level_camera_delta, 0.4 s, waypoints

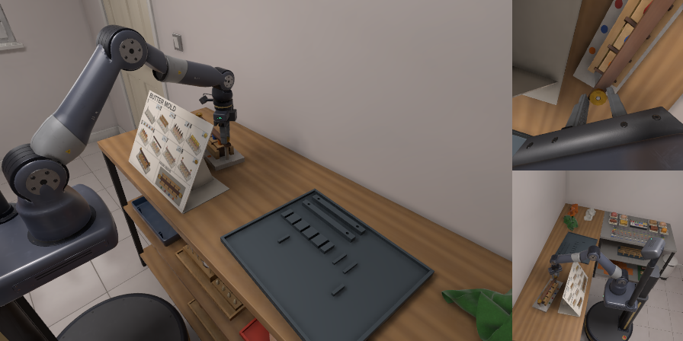R -119 530 987, 0 100 0, 17 0 99, 36. Base. Camera 649, 0 57 82, 100 0 0

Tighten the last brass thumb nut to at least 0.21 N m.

R500500500500597499484 B500500500
